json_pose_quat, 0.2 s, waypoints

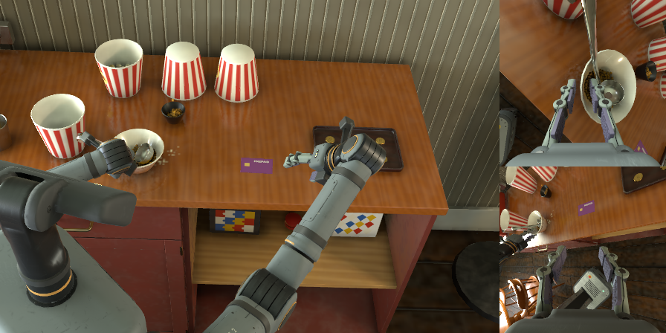R 660 38 1129, 10 63 -77, 53 -68 -50, 60. L 459 467 950, 34 52 -78, 88 12 46, 25. Camera -90 -485 2125, 50 45 -74, 71 -70 4
{"right": {"position": [0.660, 0.038, 1.129], "rotation": [0.312, -0.907, -0.247, -0.139], "gripper": 0.060}, "left": {"position": [0.459, 0.467, 0.950], "rotation": [0.025, -0.576, -0.748, -0.329], "gripper": 0.025}}

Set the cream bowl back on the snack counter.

{"right": {"rotation": [0.313, -0.906, -0.247, -0.140]}, "left": {"position": [0.458, 0.467, 0.950], "rotation": [0.025, -0.576, -0.748, -0.327]}}
